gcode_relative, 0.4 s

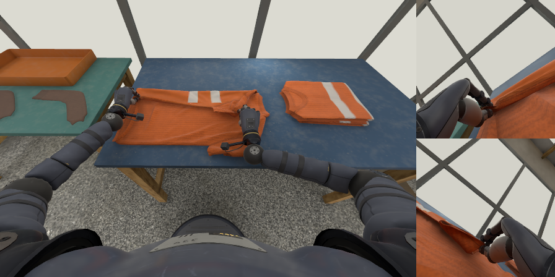R 594 -147 843, 85 0 -53, 53 0 85, 0, tips 14 39 124, 25 49 125, 6 50 125, -10 43 56, -22 42 51. L 724 361 830, 76 -1 -64, -64 0 -76, 0, tips 14 -34 125, 23 -47 125, 6 -49 126, -10 -43 56, -22 -42 51. Base. Head 0 55. Camera 122 0 1316, 57 0 -82, 0 -100 0

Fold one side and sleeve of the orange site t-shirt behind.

G4 P0
